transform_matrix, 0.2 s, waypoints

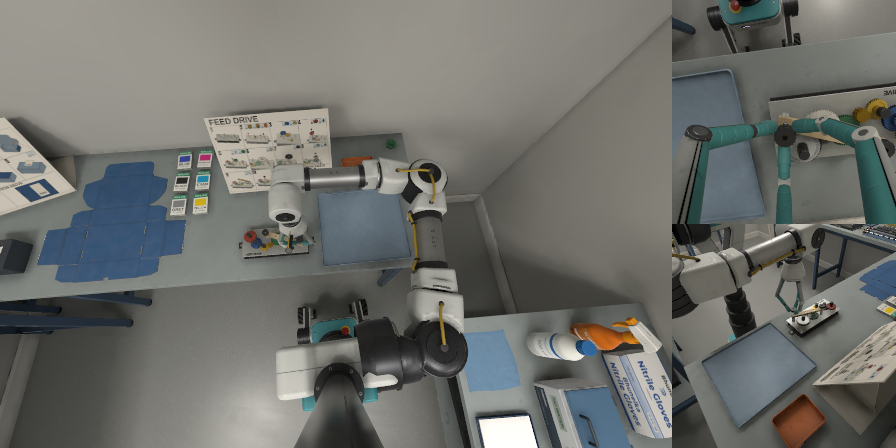R 404 79 898, 0 0 -100, 64 77 0, 20, tips 0 -15 199, 14 8 199, -15 9 199. Base. Camera 108 -10 1789, 36 -4 -93, -12 -99 0
matrix: -0.772 0.635 0.002 0.404 0.635 0.772 -0.002 0.079 -0.003 0.000 -1.000 0.898; gripper: 0.020; thumb: 0.000 -0.015 0.199; index: 0.014 0.008 0.199; middle: -0.015 0.009 0.199
base: 0.000 0.000 0.000

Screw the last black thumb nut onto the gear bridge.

matrix: -0.779 0.627 0.006 0.405 0.627 0.779 0.001 0.081 -0.004 0.004 -1.000 0.895; gripper: 0.005; thumb: 0.000 -0.005 0.196; index: 0.001 0.001 0.194; middle: -0.002 0.001 0.194
